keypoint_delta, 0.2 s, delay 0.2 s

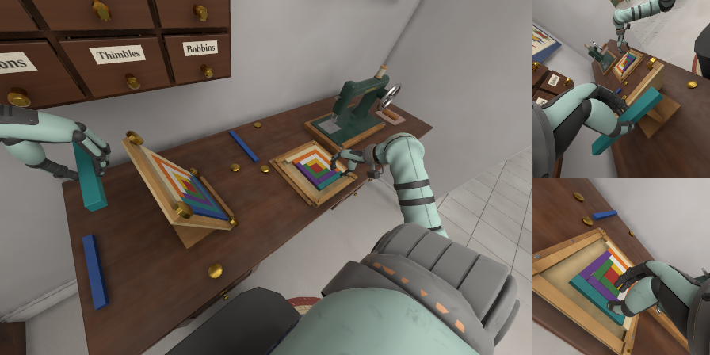R 319 440 402, 0 100 0, -59 0 80, 24, tips 12 21 104, 20 58 105, 5 58 105. L -242 245 174, 0 100 1, -80 1 -61, 15, tips 13 -24 104, 20 -51 105, 6 -52 105. Base. Head -37 41. Camera 517, 11 78 61, 99 -14 0

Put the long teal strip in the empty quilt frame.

R500500500t500500500i500499500m500500500 L522470494509499507487500489t502485495i499508497m499508497 B500500500 E501500
